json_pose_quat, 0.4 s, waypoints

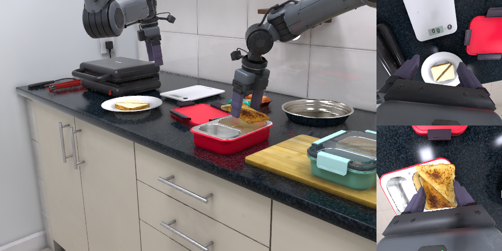R 246 -129 942, 10 21 -97, 91 -41 1, 68. L 469 295 1028, 10 -8 -99, -72 -69 -1, 94. Base. Camera -899 -529 1284, 85 43 -31, 45 -89 -3
{"right": {"position": [0.246, -0.129, 0.942], "rotation": [0.060, -0.833, -0.541, -0.098], "gripper": 0.068}, "left": {"position": [0.469, 0.295, 1.028], "rotation": [0.019, 0.917, -0.394, 0.062], "gripper": 0.094}, "base": [0.000, 0.000, 0.000]}

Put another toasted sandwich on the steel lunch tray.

{"right": {"position": [0.232, -0.122, 0.940], "rotation": [0.068, -0.808, -0.576, -0.100], "gripper": 0.067}, "left": {"position": [0.470, 0.295, 1.028]}}
